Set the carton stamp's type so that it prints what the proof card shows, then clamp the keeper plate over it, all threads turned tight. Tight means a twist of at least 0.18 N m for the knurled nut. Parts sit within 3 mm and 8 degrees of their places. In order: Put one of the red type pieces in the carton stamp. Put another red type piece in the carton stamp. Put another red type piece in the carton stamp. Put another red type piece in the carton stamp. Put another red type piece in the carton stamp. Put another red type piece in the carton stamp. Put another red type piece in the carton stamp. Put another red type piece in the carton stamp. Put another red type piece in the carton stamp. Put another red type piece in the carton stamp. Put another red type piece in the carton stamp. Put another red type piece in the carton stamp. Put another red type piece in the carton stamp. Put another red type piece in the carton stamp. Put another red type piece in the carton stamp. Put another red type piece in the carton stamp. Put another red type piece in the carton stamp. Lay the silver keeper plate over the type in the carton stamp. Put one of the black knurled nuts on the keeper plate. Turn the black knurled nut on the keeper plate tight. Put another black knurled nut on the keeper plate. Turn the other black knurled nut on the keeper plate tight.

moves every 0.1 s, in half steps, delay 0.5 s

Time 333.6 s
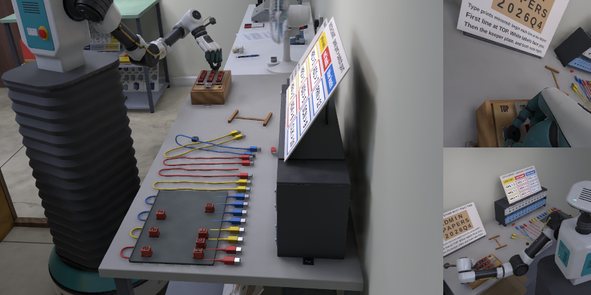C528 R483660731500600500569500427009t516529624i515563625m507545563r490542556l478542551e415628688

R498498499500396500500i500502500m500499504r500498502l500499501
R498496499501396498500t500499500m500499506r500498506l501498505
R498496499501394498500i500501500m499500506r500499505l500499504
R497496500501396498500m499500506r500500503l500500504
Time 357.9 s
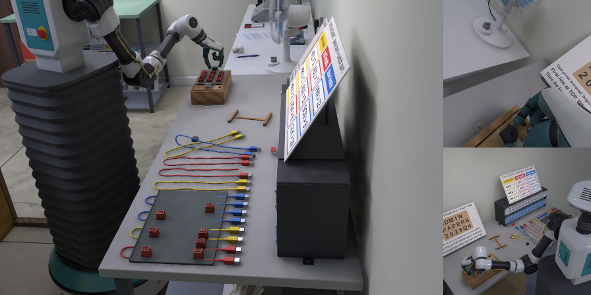C528 R483659730500600500589500546018t515524624i515569625m506544569r490540561l478540555e415643662

R498496499500396503500
R497496500500396503500
R497496500500394503500
R498496499502398501500
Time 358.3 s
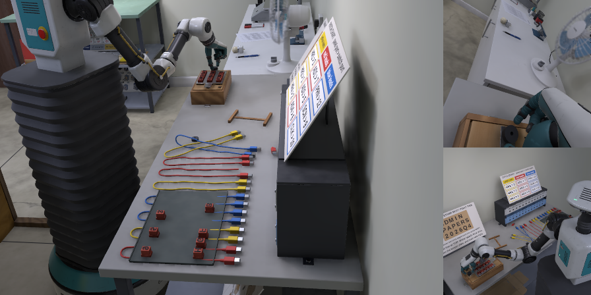C528 R483659731501600500543500590018t515523624i515570625m506544572r490540564l478540557e427641652

R497498500502414501500
R497500500500438500500
R496500499499466502500
hold
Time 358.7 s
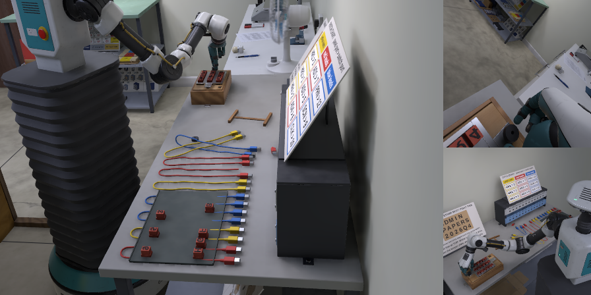C528 R483659730501600500463501593018t515523624i515570625m506544574r490540566l478540559e443629655

R497496497500498500500
hold
hold
hold
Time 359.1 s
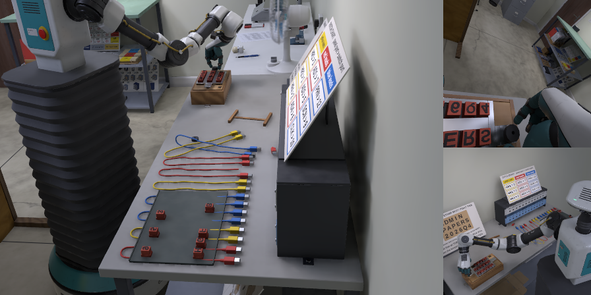C528 R483660731500600501420500560018t515523624i515570625m506544574r490540566l478540559e446621668

hold
R497496500
R497496500
hold
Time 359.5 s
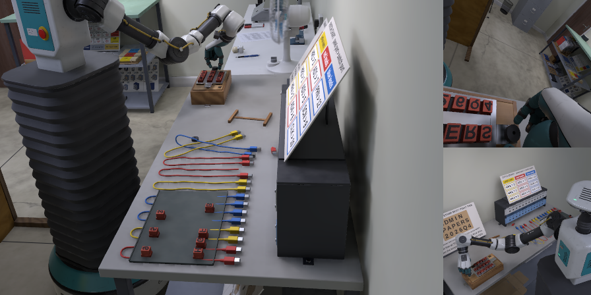C528 R483660730499600500419499558018t515523624i515570625m506544574r490540566l478540559e446621668

R497496500
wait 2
Rt501505500i500497500
hold
Rt500504500
R497496497500502500500t500504500i500497500
Rt500504500
R496496499500504500500t500499500i500497500
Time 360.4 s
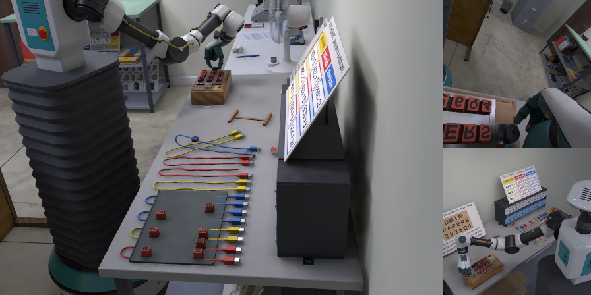C528 R483660731499600500419499558017t515524624i515570625m506544574r490540566l478540559e446621668

R497496500500520500500t500503499
R498498499498544499500t501510497i501492498m500500497r500500498l501500498
R497498497498572499500t501515496i501489497r500500497
R497496497500592500500m500500497r500500497l501500497
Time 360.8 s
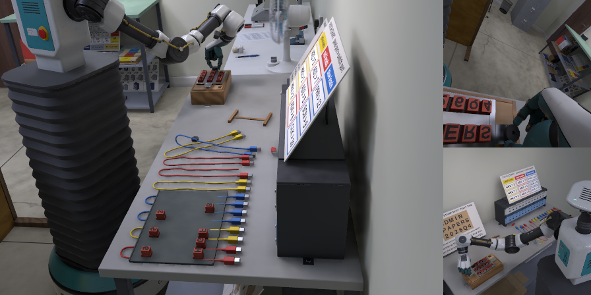C528 R483660731499600500419499559012t515529624i515567625m506544574r490540566l478540559e446621668

R496496499501602498500i501488497m500500497r500500497
R497496500501604498500t503513497m500500497r500500497l501500498
R497496500500604500500m500500497r500500497l500500498
R497496500502606501500m500500497r500500497l500500498
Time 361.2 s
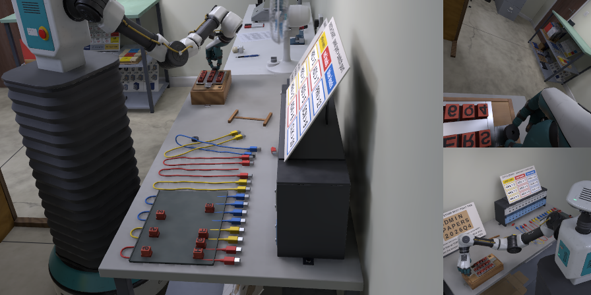C528 R483660731500600499439500579009t514530624i516565625m507544572r490540564l479540558e445626660

R497498500501604498500
R497498500500606500500t503513496m500500497r500501497l500501498
R497498500498606499500
R499498502498606499500
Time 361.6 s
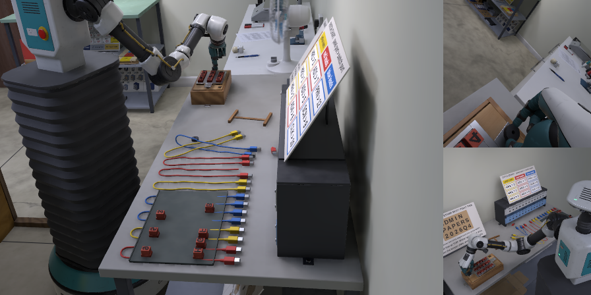C528 R483660730500600500498500600008t514531624i515565625m507544568r490540561l479540555e439634650

R499498502498606499500m500501498r499501499l500501498
R499498502497604500500
R499498502497604500500
R499496502497606500500r500502499
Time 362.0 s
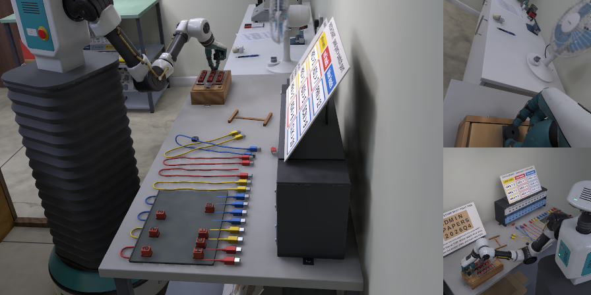C528 R483660730499600501572500569009t515531624i515565625m507544565r490541557l479541553e419643657

R499496502497606500500
R499496502497602500500
R498496499497586500500
R498496499497564500500
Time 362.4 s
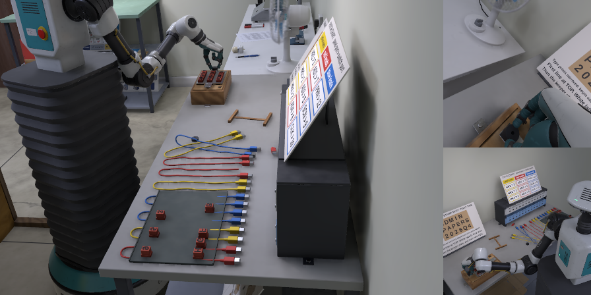C528 R483660730500600501600500503010t515530624i515564625m507545563r490542556l478541551e410640672

R498496499499536502500
hold
hold
hold
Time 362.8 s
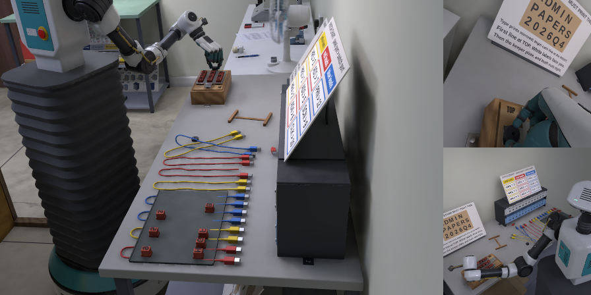C528 R483660731500600501583500444010t514530624i515564625m507545563r490543556l478542551e412634683

R498492499t502508498i501495498
R498490499499496502500t499500500i500499500
R498490499500478500500t500498500i500502500
R498494499500456500500t500496500i500504500
